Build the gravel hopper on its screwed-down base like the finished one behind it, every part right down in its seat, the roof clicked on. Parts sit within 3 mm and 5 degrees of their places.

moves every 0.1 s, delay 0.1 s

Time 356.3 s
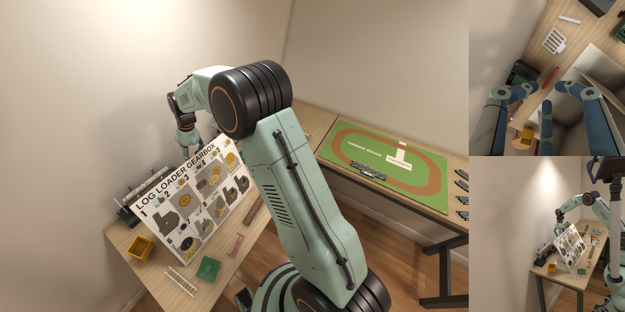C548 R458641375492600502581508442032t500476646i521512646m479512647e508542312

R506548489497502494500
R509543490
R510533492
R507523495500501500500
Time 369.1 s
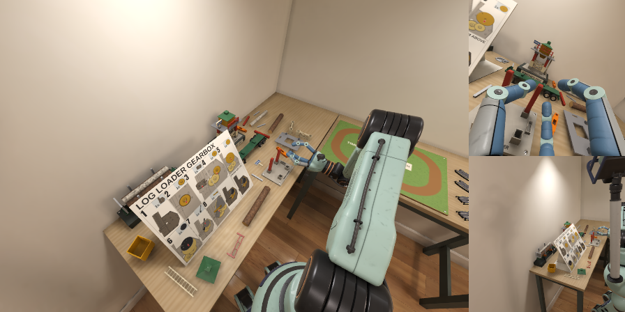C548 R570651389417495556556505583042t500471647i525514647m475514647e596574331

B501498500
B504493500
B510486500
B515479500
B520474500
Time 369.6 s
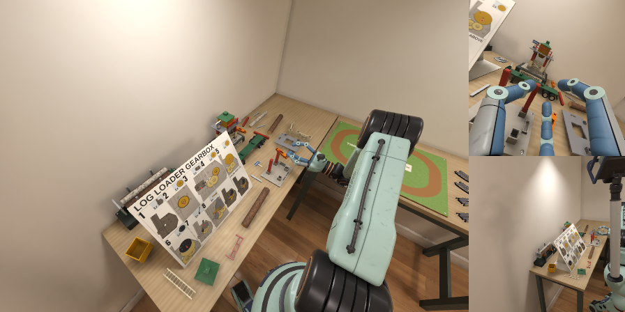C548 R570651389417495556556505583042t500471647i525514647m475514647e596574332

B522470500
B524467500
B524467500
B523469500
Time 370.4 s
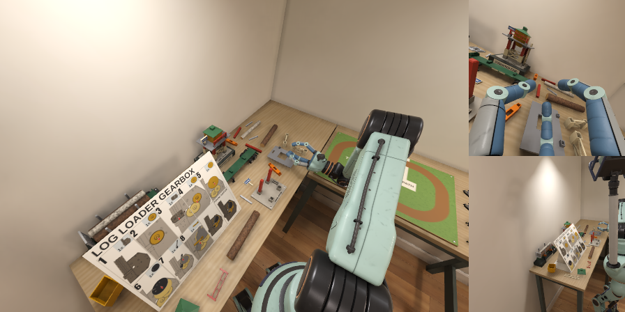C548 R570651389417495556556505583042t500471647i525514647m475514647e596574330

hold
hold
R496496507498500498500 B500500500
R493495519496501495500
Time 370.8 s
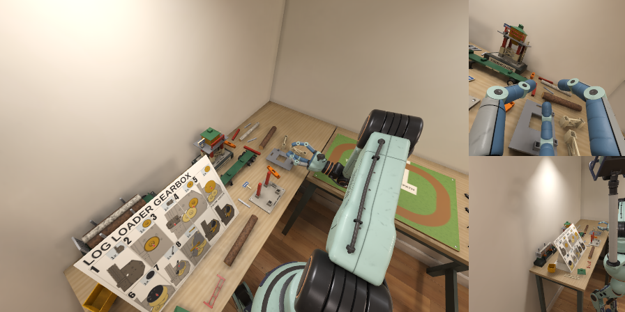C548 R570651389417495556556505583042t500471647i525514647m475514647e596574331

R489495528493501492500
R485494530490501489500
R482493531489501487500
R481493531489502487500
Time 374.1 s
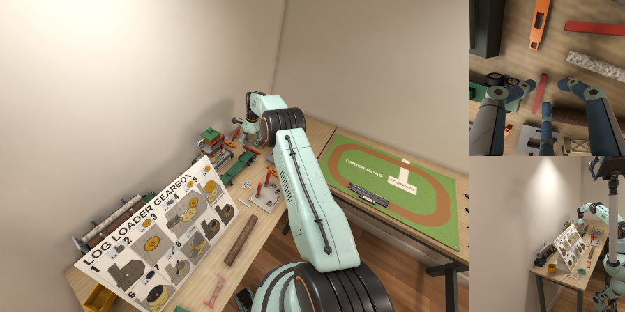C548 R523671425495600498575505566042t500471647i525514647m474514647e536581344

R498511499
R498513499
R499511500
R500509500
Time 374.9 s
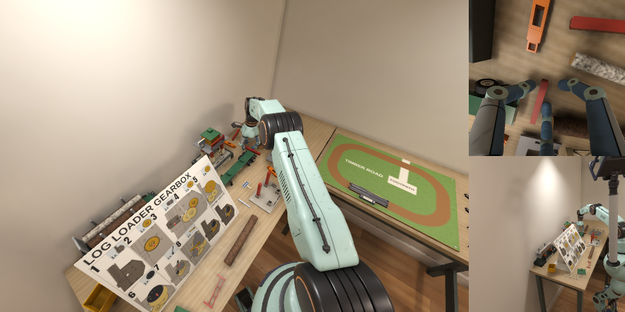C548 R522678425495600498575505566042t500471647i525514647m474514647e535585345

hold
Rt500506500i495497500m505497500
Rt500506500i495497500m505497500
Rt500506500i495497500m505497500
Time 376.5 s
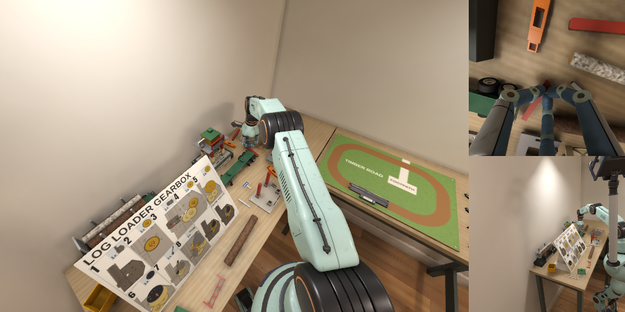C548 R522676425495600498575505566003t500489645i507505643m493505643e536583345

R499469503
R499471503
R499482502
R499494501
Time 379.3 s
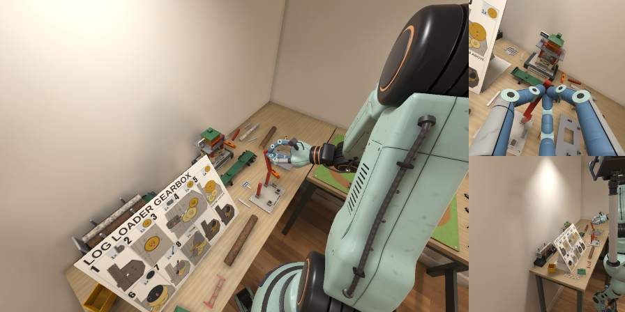C548 R539627360421541547553507584002t500489645i506505643m494505643e564523301

R510527464512496515500
R509532465511496514500
R508536469510496512500
R506537475508497509500
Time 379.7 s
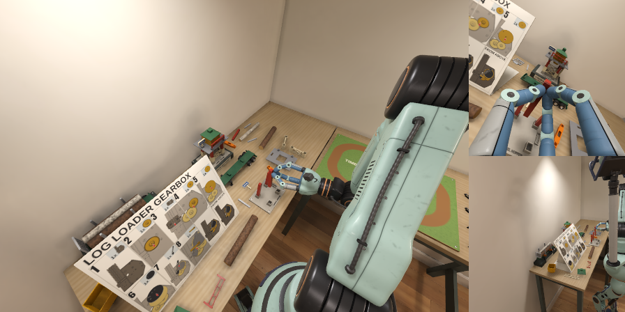C548 R543637344413514548548502587002t500489645i506505643m494505643e586542315

R503531485504498505500
R500523494501499502500t500506497i497497498m504497498
R499513499t500505497i498498498m502498498
Rt500505498i499498499m502498499
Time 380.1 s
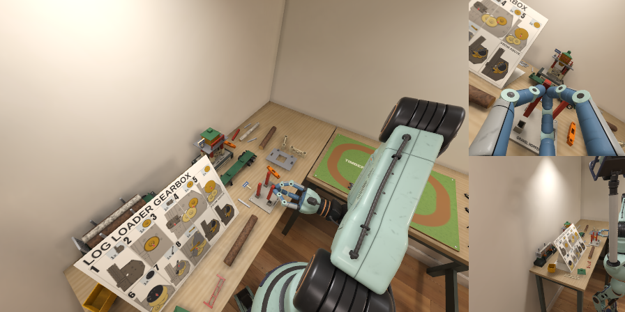C548 R544650337411502546546500589002t500489645i506505643m494505643e599563323

hold
hold
R502503498498500498500
R504505497497501496500
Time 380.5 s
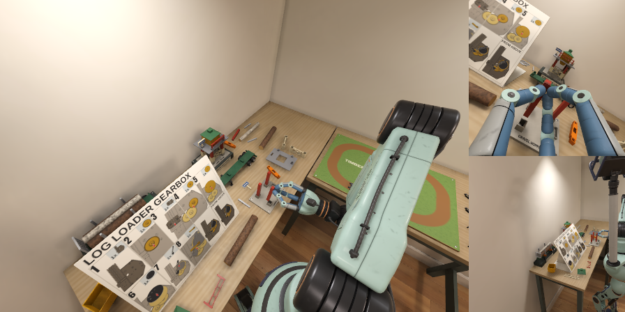C548 R544651337411502546546500589003t500489645i507505643m493505644e599564323

R504506498497501497500
R502506499
R501506500
R500506500500500499500
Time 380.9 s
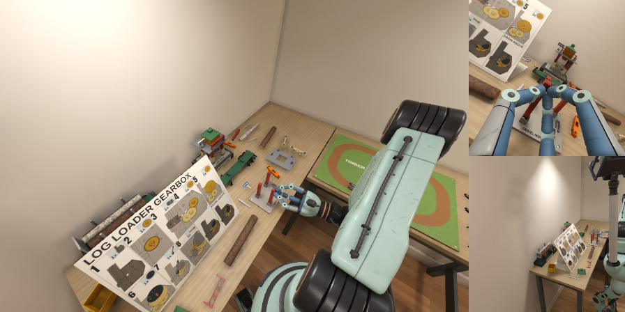C548 R546654336412507547547502588003t500489645i507505643m493505644e601564322

R500507500
R500508500
R500508500
R500507500
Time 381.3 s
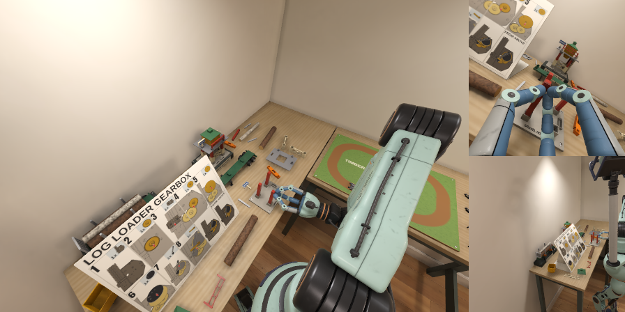C548 R546657336412508547547501588003t500489645i507505643m494505644e601566323

hold
hold
hold
Rt500503498i499498499m500498499
Rt500496500i505502502m495501501
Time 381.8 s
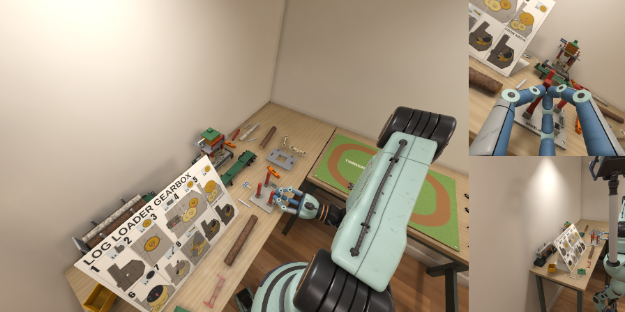C548 R546658336412508547547501588003t500489645i507505643m494505644e602568324

Rt500490501i511505503m488505503
Rt500488501i513507503m487507503
Rt500491501
hold
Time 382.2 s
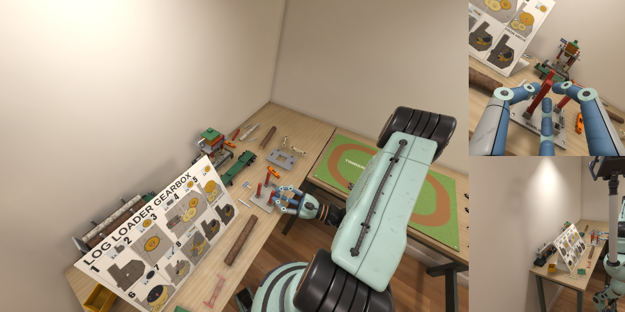C548 R546658336412508547547501588026t500478646i518510646m482510646e602568324

hold
hold
R502500499
R506500497
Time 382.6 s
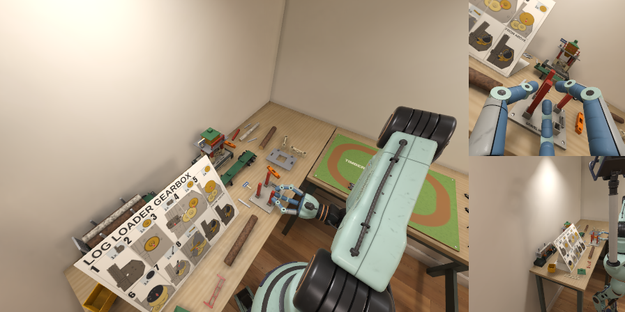C548 R546658336412508547547501588032t500476647i521512646m479512647e602568324

R512498494
R517495491
R518493490
R517491491
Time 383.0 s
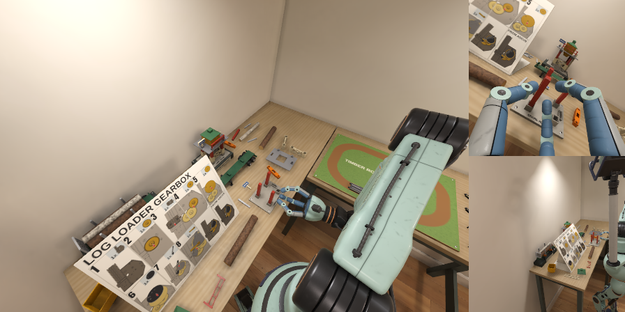C548 R551657333412508547547501588032t500476647i521512646m479512647e606567320

R512493494
hold
R501499500
hold
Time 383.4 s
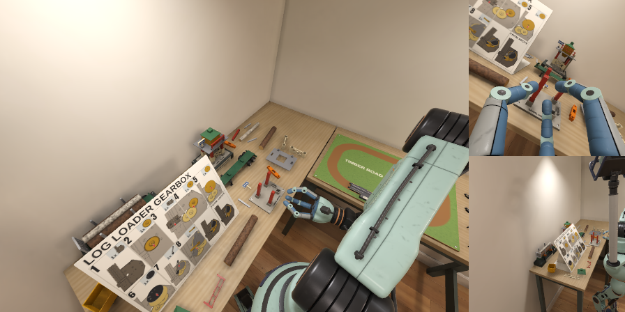C548 R556655331412508547547501588032t500476647i521512646m479512647e609564315

hold
hold
B501498500
B504491500
B508482500
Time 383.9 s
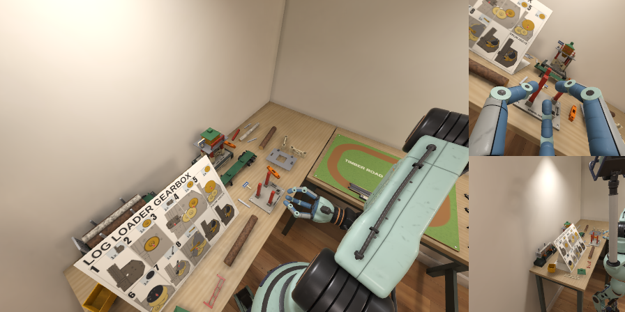C548 R556654331412508547547501588032t500476647i521512646m479512647e610564315

B511477500
B512476499
B509481499
B505490500
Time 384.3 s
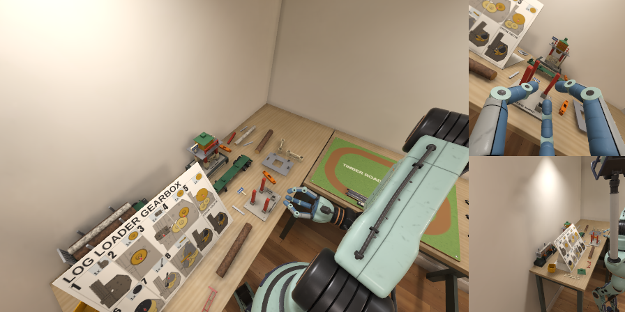C548 R555655331412508547547501588032t500476647i521512646m479512647e609564314

hold
hold
hold
hold
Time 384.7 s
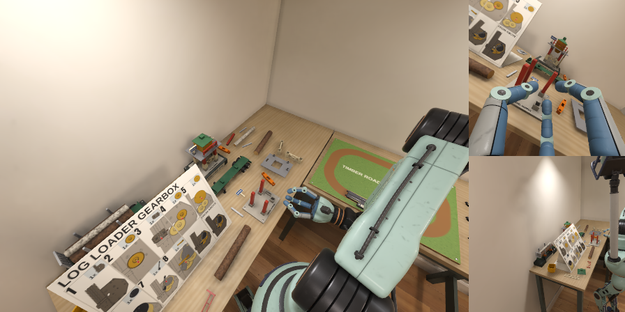C548 R556654331412508547547501588032t500476647i521512646m479512647e610564315

hold
hold
R498494503501498499500t500502500i498499500m502499500
R496488507501495497500t500503499i496498499m504497499
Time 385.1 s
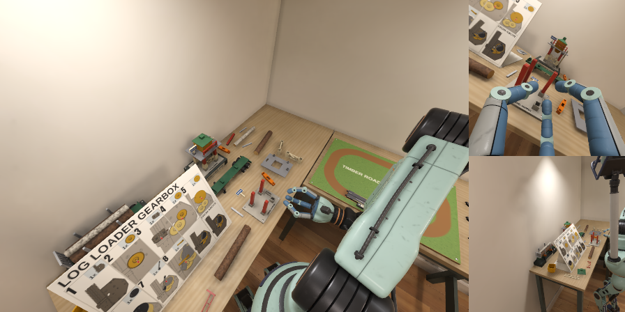C548 R556654331412508546547501589032t500476647i521512646m479512647e609564315

R494489512502490495500t500501500i500499500m501499500
R491492517503487493500t500504499i495497498m505497498
R490494520504485492500t500500501i500500501m499501500
R489495520505484492500
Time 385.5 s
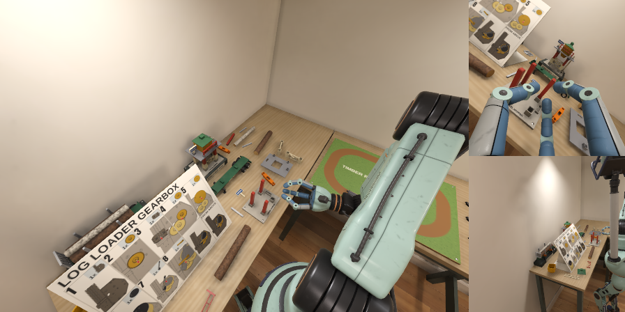C548 R552650337406514532532494595024t500479646i517510646m483510646e600556317

R489497520506483492500i502501501
R489497521506484491500
R489498522506484491500
R488498521506484492500
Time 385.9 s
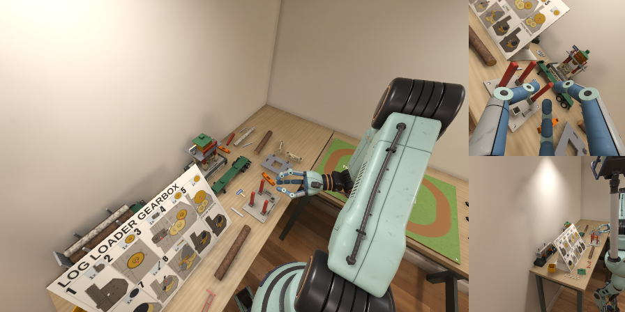C548 R547649345404525510506484598028t500478647i519511647m481511646e588551322

R488499520506485492500
R489498520507485491500
R489498520507485492500
R488499520507484492500
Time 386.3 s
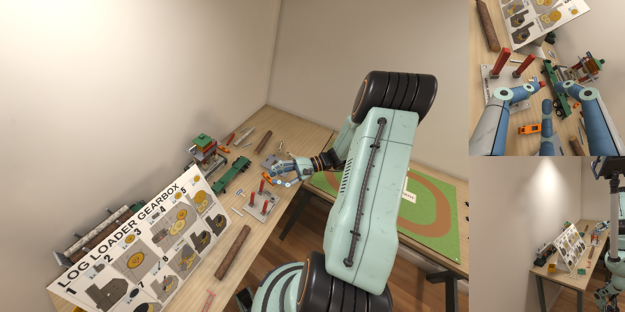C548 R543649353408537490480475595028t500478647i519511647m481511646e578549325

R488499521507484492500
R488499521508485492500
R488500519508485493500
R488500519508485493500
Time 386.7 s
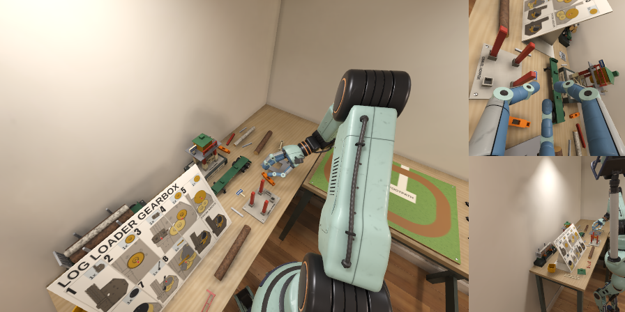C548 R538649361416548475458470585028t500478647i519511647m481511646e569549328

R488500520509485493500
R487500520509485493500
R487500519509485493500
R488500519509485493500
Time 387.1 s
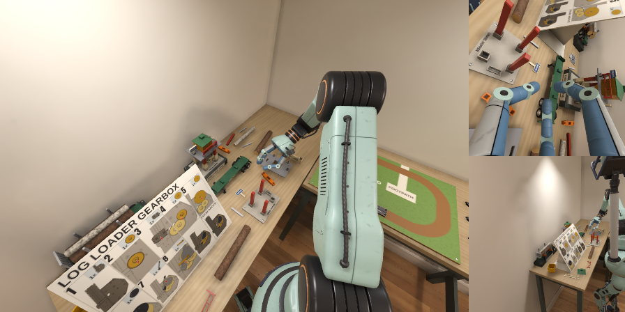C548 R533649370431562463433465566028t500478647i519511647m481511646e561551331

R488500519510485493500
R488501519510485493500
R488501519510485493500
R488501518510485494500
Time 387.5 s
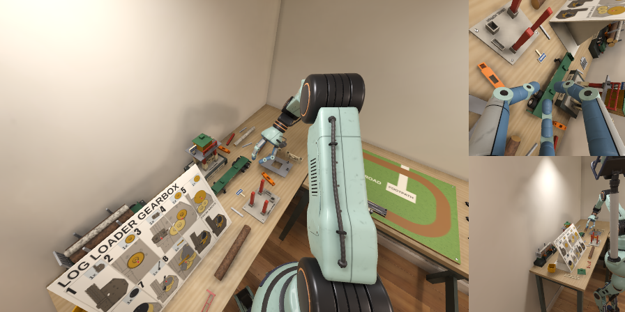C548 R528650378447574458417465543028t500478647i519511647m481511646e553553333

R487502518510485494500
R487502518510485494500
R488502518511485494500
R488502518511485495500
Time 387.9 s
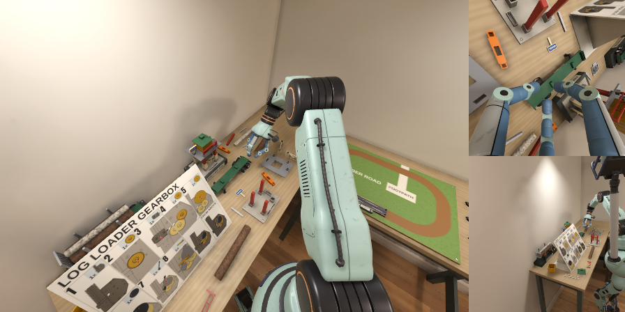C548 R523651386464584460407469518028t500478647i519511647m481511646e546556335

R488502518511485495500
R488502518511485495500
R488502518511485495500
R488503518511485495500
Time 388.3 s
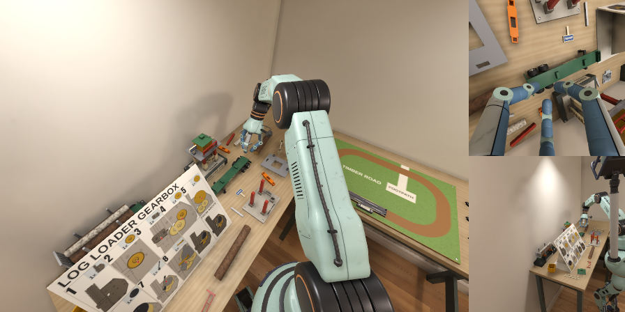C548 R519652394479592468404475491028t500478647i519511647m481511646e539558336

R488504518512485495500
R488504517512486496500
R489503517512486496500
R488503518512485496500
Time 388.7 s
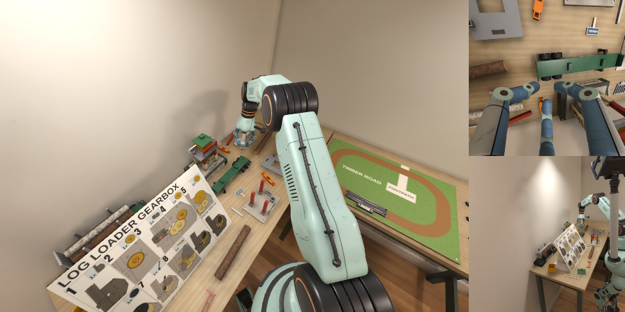C548 R514654402491598481407485467028t500478647i519511647m481511646e533559335

R488504518512485496500
R489505517512486496500
R489504517512486497500
R489504517513485497500
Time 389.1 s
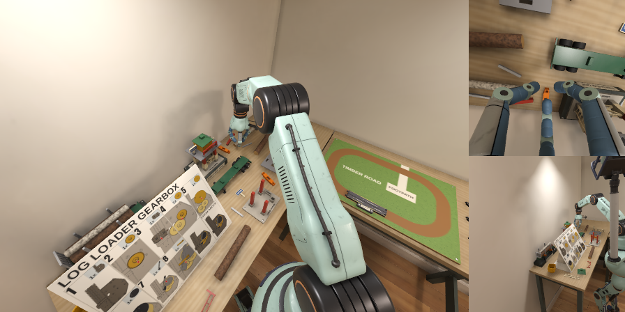C548 R510655410499600495415496447028t500478647i519511647m481511646e528560334

R489505517513485497500
R488506517513485497500
R489506518513486497500
R489507517513486498500
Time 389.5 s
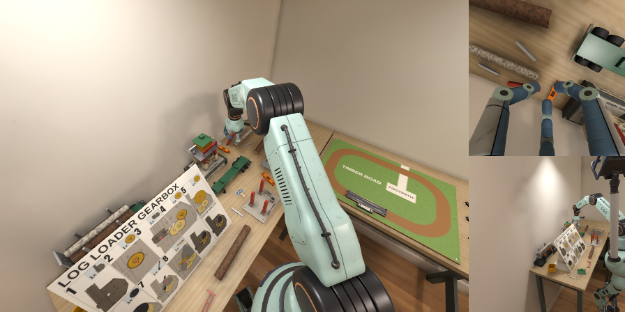C548 R504658419502599516431513429028t500478647i519511647m481511646e525559333

R489508518513486498500
R490510518512486498500
R490513517512487498500
R491516516511488499500
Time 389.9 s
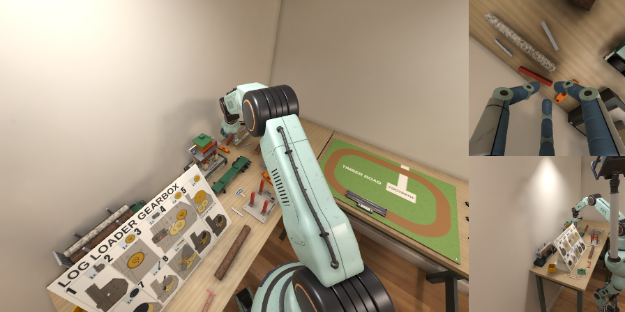C548 R499662427500594534448529419028t500478647i519511647m481511646e523560333

R494517511507493500500
R498518507503497500500
R500512503
R500505501
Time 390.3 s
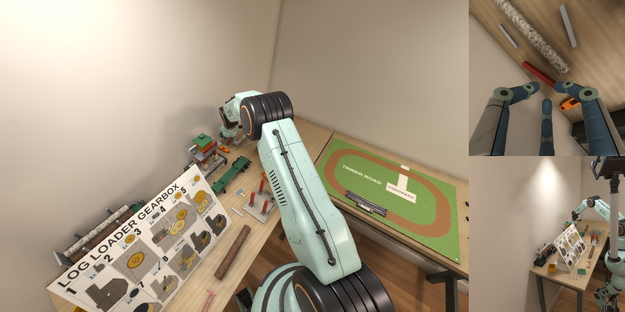C548 R497669432497591541456536418028t500478647i519511647m481511646e521565335

R500500500
hold
hold
R498507500
R495513500
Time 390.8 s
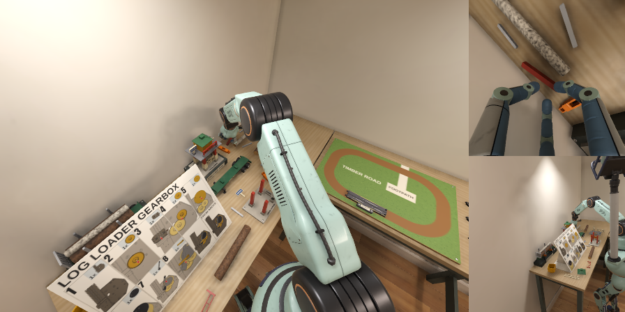C548 R497669432497591542456536418028t500478647i519511647m481511646e521566335

R496515500
R499513500
R501511500
R500508500
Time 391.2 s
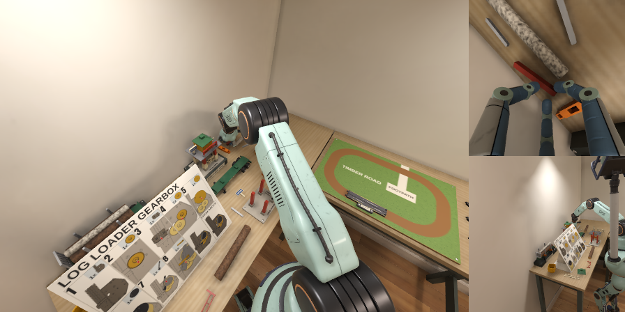C548 R496675432497591542456536418028t500478647i519511647m481511646e520570337

hold
R500502500
hold
Rt500506500i495498500m503498501
hold
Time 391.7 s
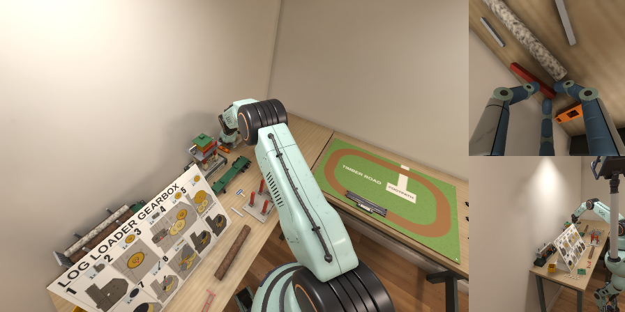C548 R496677432497591542456536418028t500478647i519511647m481511646e520571337

Rt500506500i495497500m504497500
Ri496497500m505497500
Rt500504498i496497498m505497498
Rt500501500i499499500m503498500
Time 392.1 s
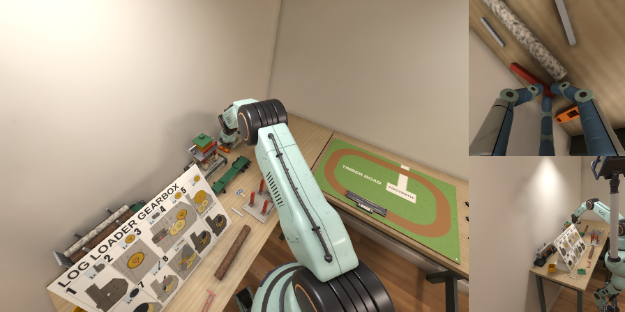C548 R496677432497591542456536418015t500485647i513507647m486508647e520571337

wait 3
R500500500
Rm500501500
R500500499500501500500
R501499497500503500500
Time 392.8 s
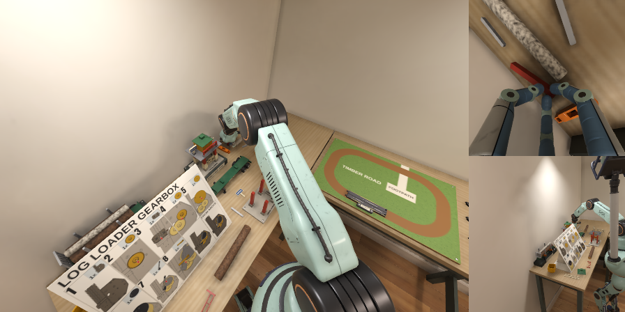C548 R496677432497591542456536418013t500486647i513507647m488507647e520571337

R501498494500505500500
R502499492500507500500
R502500492500507500500
R502501493500507500500
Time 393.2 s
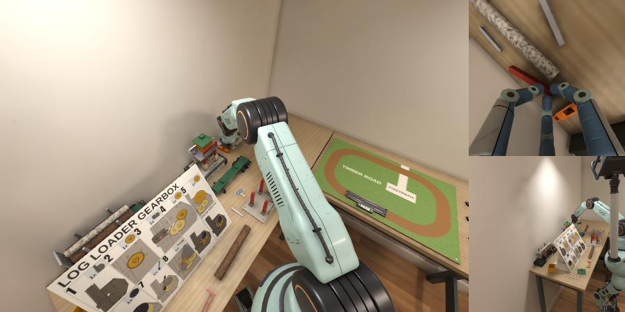C548 R497677429500591542449536422013t500486647i513507647m488507647e519569336

R501501495500505500500t500492500i506504500m493504500
R500501497
hold
hold
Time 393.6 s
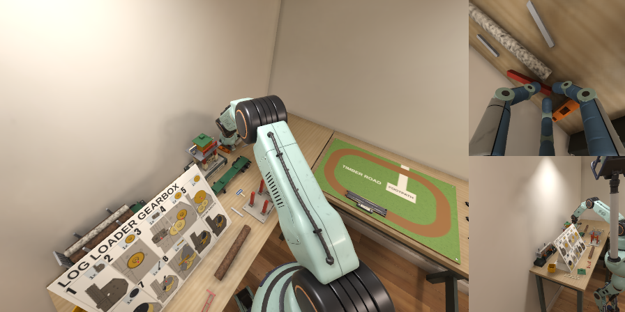C548 R497677427503591542445536425025t500479647i517510647m482510647e519568335

hold
hold
R500497500
R501492501
R503486501
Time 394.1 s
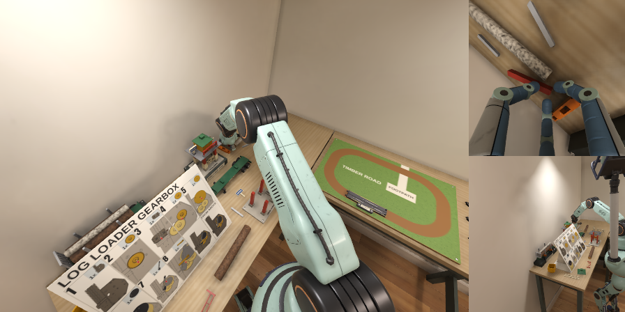C548 R497676427503591542445536425028t500478647i519511647m481511647e519568335

R506482500
R506484500
R503492500
hold
